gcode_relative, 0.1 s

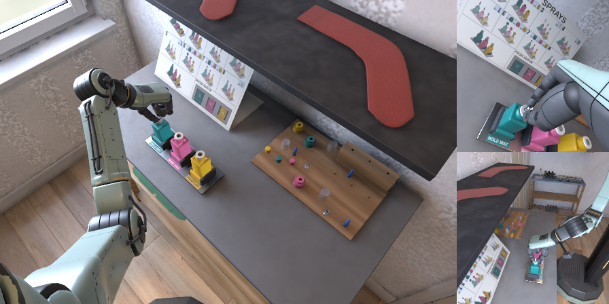R 400 556 145, 5 1 -100, 99 10 5, 2, tips 20 41 149, 22 69 150, 8 54 78, -13 51 70. Base. Camera 237 -91 888, 30 46 -83, 83 -56 -1

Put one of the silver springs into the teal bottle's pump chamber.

G91 G1 X-0.2 Y-0.3 Z0.8 A0.0 B0.0 C0.0 S8.7
M100 (thumb) 0.0 -3.1 0.0
M100 (index) -0.5 4.0 0.2
M100 (ring) 0.0 -0.5 1.5
